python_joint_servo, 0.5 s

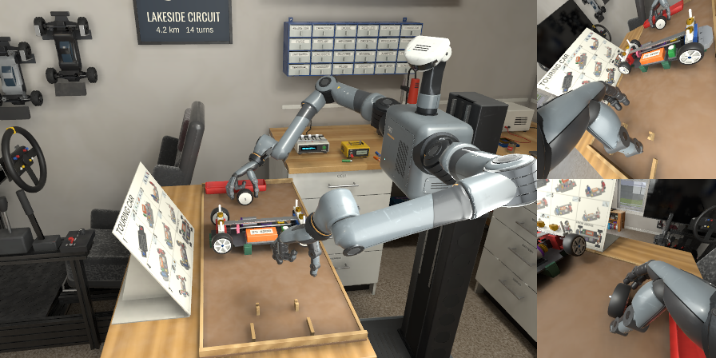R joints 84 78 -114 107 61 -5 77, 617 -215 45, -3 50 -87, 100 6 0, 74, tips 17 1 124, 28 92 125, 6 93 125, -13 40 67. L joints 37 106 -54 98 -43 45 124, 512 374 146, 0 0 -100, -74 68 0, 73, tips 17 -2 123, 28 -91 125, 6 -92 124, -13 -40 66. Torso joints 652. Base. Camera 670 1166 737, -10 -91 -41, -99 10 1
right.servo_j([1.467, 1.368, -1.993, 1.861, 1.073, -0.095, 1.347])
right.gripper.move(0.074)
right.move_thumb(0.017, 0.001, 0.124)
right.move_index(0.028, 0.092, 0.125)
right.move_middle(0.006, 0.093, 0.125)
right.move_ring(-0.013, 0.040, 0.067)
left.servo_j([0.639, 1.857, -0.940, 1.715, -0.758, 0.789, 2.156])
left.gripper.move(0.073)
left.move_thumb(0.017, -0.002, 0.123)
left.move_index(0.028, -0.091, 0.125)
left.move_middle(0.006, -0.092, 0.124)
left.move_ring(-0.013, -0.040, 0.066)
torso.move(0.652)
base.move(0.000, 0.000, 0.000)

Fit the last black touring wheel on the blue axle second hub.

right.servo_j([1.435, 1.377, -1.953, 1.870, 1.042, -0.115, 1.370])
right.gripper.move(0.043)
right.move_thumb(0.017, 0.017, 0.124)
right.move_index(0.026, 0.079, 0.125)
right.move_middle(0.006, 0.077, 0.125)
left.gripper.move(0.074)
left.move_thumb(0.017, -0.001, 0.123)
left.move_index(0.028, -0.092, 0.125)
left.move_middle(0.006, -0.093, 0.124)
